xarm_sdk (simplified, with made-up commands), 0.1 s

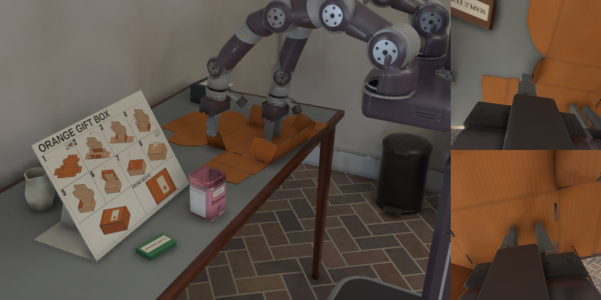R 481 -45 796, 11 -1 -99, -12 -99 0, 40. L 602 146 856, 14 0 -99, -12 -99 -2, 0. Base. Camera -267 1573 1579, 45 -78 -43, -87 -50 0
right.set_servo_cartesian([480.7, -45.1, 796.1, -179.9, -6.3, -7.1])
right.set_gripper_position(362)
left.set_servo_cartesian([602.2, 146.1, 856.4, -179.0, -8.2, -7.2])
left.set_gripper_position(0)
base.move(0.0, 0.0, 0.0)

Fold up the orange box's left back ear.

right.set_servo_cartesian([479.4, -45.5, 786.2, -179.7, -6.2, -7.0])
left.set_servo_cartesian([599.8, 115.6, 850.6, -179.9, -8.3, -7.1])
base.move(0.1, 0.0, 0.0)
